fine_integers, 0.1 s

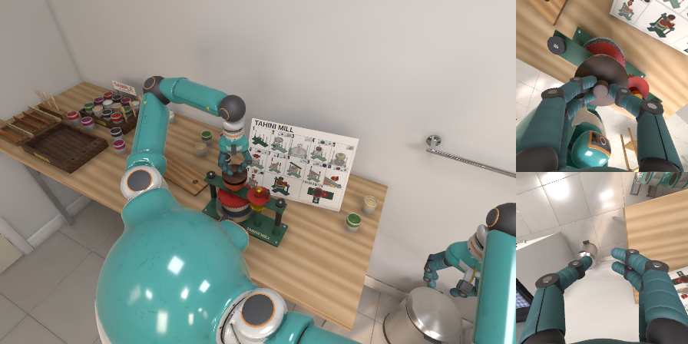R 400 -450 312, 0 0 -100, -15 99 0, 27, tips 0 -23 146, 12 21 146, -12 22 147. L 312 175 266, 1 1 -100, 77 -64 0, 14, tips 0 16 145, 12 -16 147, -12 -14 146. Base. Camera -98 -349 926, 49 50 -71, 73 -68 3
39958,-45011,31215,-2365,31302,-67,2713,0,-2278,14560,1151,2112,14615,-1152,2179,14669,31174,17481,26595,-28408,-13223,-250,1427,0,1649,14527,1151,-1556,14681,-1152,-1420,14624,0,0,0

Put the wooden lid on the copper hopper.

39943,-45001,31231,-2364,31299,-67,2724,0,-2317,14551,1151,2127,14617,-1152,2170,14674,31273,17451,26130,-28345,-13192,-260,52,0,563,14126,1152,-655,14380,-1151,-734,14354,-3,-7,-1
